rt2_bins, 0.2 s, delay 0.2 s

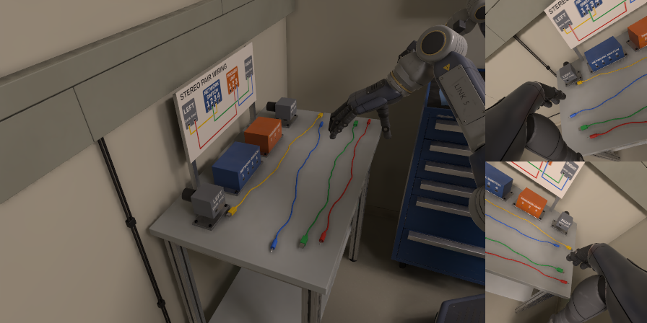R 529 -197 288, 6 6 -100, 100 1 6, 96, tips 15 -12 123, 21 106 124, 4 106 125, -13 107 122, -28 104 102. L 523 305 317, 6 -3 -100, -93 -36 -5, 96, tips 15 12 123, 21 -106 124, 4 -106 125, -13 -107 122, -28 -104 102. Base. Camera 282 1009 736, 54 -63 -56, -79 -60 -9

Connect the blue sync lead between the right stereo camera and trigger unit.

0 130 128 127 128 128 128 0 128 128 128 128 128 128 128 128 128 128 128 128 128 128 128 130 128 127 128 128 128 0 128 128 128 128 128 128 128 128 128 128 128 128 128 128 128 156 128 133
